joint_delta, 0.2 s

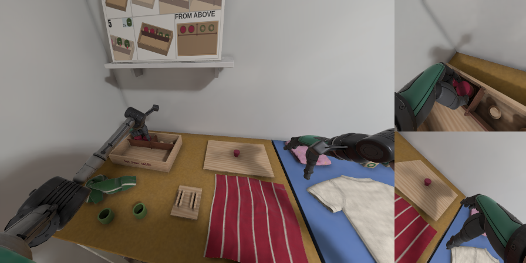R joints 35 45 -16 116 45 -78 18, 548 -225 129, 11 5 -99, 96 25 11, 96, tips 15 -12 123, 21 106 124, 4 106 125, -13 107 122, -28 104 102. L joints 51 39 -22 72 15 -80 68, 650 454 53, 14 -9 -99, -49 -87 1, 22, tips 16 -21 124, 15 -70 125, 7 -45 63, -10 -42 56, -22 -42 51. Torso joints 207. Base. Head 14 26. Camera 164 22 492, 78 22 -58, 24 -97 -4

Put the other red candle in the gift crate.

R499500501501500500500500t500500500i500500500r500500500l500500500 L496498499498498504503485t501488498i501511498m500500500r500500500l500500500
